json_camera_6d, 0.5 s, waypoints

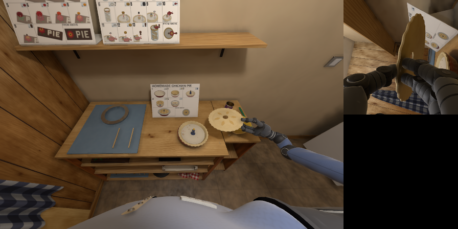R 487 48 801, -89 -44 10, -20 58 79, 2, tips 0 -14 177, 15 11 177, -15 11 177. Base. Head 0 49. Camera 837, -1 -66 -75
{"arm": {"position": [0.487, 0.048, 0.801], "rotation": [0.405, -0.686, 0.605, -0.201, 0.578, 0.791], "gripper": 0.002, "thumb": [0.000, -0.014, 0.177], "index": [0.015, 0.011, 0.177], "middle": [-0.015, 0.011, 0.177]}, "base": [0.000, 0.000, 0.000], "head": [0.000, 0.848]}

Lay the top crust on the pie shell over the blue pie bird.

{"arm": {"position": [0.302, 0.097, 0.790], "rotation": [0.488, -0.655, 0.577, -0.191, 0.565, 0.803], "gripper": 0.000, "thumb": [0.000, 0.000, 0.171], "index": [0.015, 0.004, 0.175], "middle": [-0.015, 0.004, 0.175]}, "base": [0.000, 0.000, 0.000], "head": [0.001, 0.847]}
